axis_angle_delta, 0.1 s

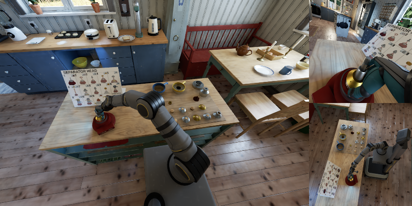R 441 476 93, -28 32 -91, 74 67 1, 37, tips 12 5 104, 12 72 105, 5 37 59. Base. Head -8 52. Camera 14 149 724, 61 -9 -79, -15 -99 0

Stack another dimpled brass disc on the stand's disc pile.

position: 0.0 0.0 0.0; gripper: 4.4; thumb: 0.0 -0.4 0.0; index: 0.0 0.6 0.0; middle: 0.0 0.0 0.2
base: 0.0 0.0 0.0
